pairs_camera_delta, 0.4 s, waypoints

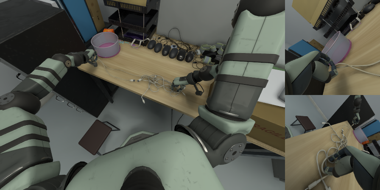R 212 -35 611, 2 49 87, -93 -32 21, 12, tips 13 22 105, 13 56 105, 5 37 62, -8 33 56. L -328 -254 678, 3 13 99, -6 99 -13, 0, tips 16 -38 91, 16 -49 91, 5 -38 53, -8 -36 47. Camera 1286, 0 -48 -88

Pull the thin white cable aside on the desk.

R: position x=+0 y=+0 z=+0 grip=+1 thumb thumb_x=+0 thumb_y=+0 thumb_z=+0 index index_x=+0 index_y=+0 index_z=+0 middle middle_x=+0 middle_y=+0 middle_z=+0 ring ring_x=+0 ring_y=+1 ring_z=-1 | L: position x=+12 y=+16 z=+13 rotation rx=-2.5 ry=+8.3 rz=+13.4 grip=+1 thumb thumb_x=+1 thumb_y=-12 thumb_z=-8 index index_x=+1 index_y=+11 index_z=-6 middle middle_x=+0 middle_y=+0 middle_z=+0 ring ring_x=+0 ring_y=+0 ring_z=+0
